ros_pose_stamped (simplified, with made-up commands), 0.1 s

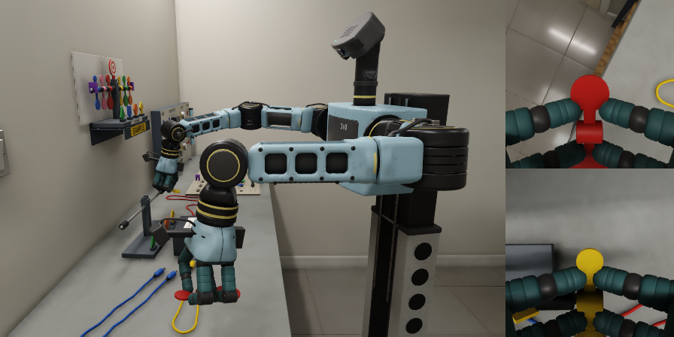R 641 -268 96, 20 -6 -98, -26 -96 0, 3, tips 19 -9 109, 19 10 109, -19 10 108, -19 -10 108. L 543 459 144, 20 5 -98, 26 -97 0, 11, tips 19 14 108, 19 -14 108, -19 -10 109, -19 10 109. Base. Camera 549 932 470, -18 -95 -24, -98 18 0
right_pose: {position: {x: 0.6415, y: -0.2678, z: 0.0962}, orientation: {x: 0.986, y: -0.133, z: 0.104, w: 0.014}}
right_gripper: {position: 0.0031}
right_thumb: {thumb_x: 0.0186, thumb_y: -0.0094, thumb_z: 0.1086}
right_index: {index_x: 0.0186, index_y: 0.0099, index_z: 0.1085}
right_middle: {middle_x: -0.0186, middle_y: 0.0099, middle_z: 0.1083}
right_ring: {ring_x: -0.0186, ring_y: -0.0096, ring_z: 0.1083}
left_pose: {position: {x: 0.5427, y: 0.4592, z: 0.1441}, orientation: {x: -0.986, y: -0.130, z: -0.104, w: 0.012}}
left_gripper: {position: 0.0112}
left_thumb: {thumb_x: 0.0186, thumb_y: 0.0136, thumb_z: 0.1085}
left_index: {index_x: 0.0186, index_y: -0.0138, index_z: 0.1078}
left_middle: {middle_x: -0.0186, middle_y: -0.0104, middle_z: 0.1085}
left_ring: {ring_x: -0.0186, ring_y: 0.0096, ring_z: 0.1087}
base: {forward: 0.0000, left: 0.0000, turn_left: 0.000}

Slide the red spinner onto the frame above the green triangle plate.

right_pose: {position: {x: 0.6453, y: -0.2540, z: 0.0965}, orientation: {x: 0.986, y: -0.132, z: 0.104, w: 0.014}}
right_gripper: {position: 0.0000}
right_thumb: {thumb_x: 0.0186, thumb_y: -0.0063, thumb_z: 0.1066}
right_index: {index_x: 0.0186, index_y: 0.0033, index_z: 0.1045}
right_middle: {middle_x: -0.0186, middle_y: 0.0051, middle_z: 0.1051}
right_ring: {ring_x: -0.0186, ring_y: -0.0048, ring_z: 0.1052}
left_pose: {position: {x: 0.5427, y: 0.4591, z: 0.1444}, orientation: {x: -0.986, y: -0.130, z: -0.104, w: 0.011}}
left_gripper: {position: 0.0000}
left_thumb: {thumb_x: 0.0186, thumb_y: 0.0103, thumb_z: 0.1066}
left_index: {index_x: 0.0186, index_y: -0.0092, index_z: 0.1045}
left_middle: {middle_x: -0.0186, middle_y: -0.0036, middle_z: 0.1037}
left_ring: {ring_x: -0.0186, ring_y: 0.0027, ring_z: 0.1038}
